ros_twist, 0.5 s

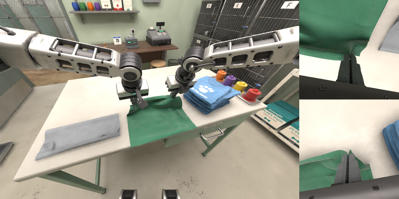R 502 -118 925, 33 9 -94, 26 -96 0, 2. L 453 71 924, 33 9 -94, -26 97 0, 2. Base. Head 0 43. Camera 123 0 1242, 73 0 -68, 0 -100 0

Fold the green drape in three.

right_twist: {linear: {x: -0.073, y: -0.020, z: 0.012}, angular: {x: 0.06, y: -0.26, z: 0.00}}
right_gripper: {position: 0.000}
left_twist: {linear: {x: -0.072, y: -0.021, z: 0.013}, angular: {x: 0.07, y: -0.26, z: 0.00}}
left_gripper: {position: 0.000}
cmd_vel: {linear: {x: 0.000, y: 0.000}, angular: {z: 0.000}}
head: {pan: 0.00, tilt: 0.00}
